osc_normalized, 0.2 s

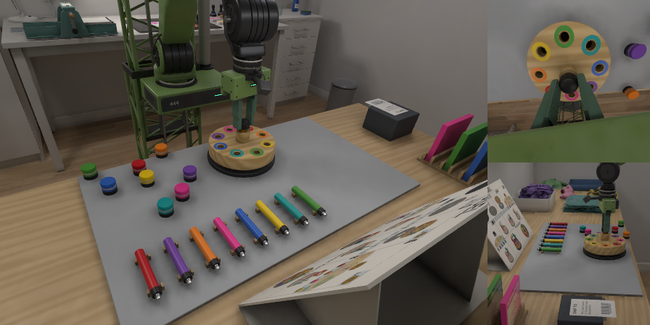R 675 -79 104, 0 0 -100, 13 -99 0, 30. Base. Camera 1202 -453 442, -66 48 -57, 55 83 6

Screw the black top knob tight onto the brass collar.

[0.000, 0.000, 0.006, 0.000, 0.000, 0.000, 0.19, 0.000, 0.000, 0.000]
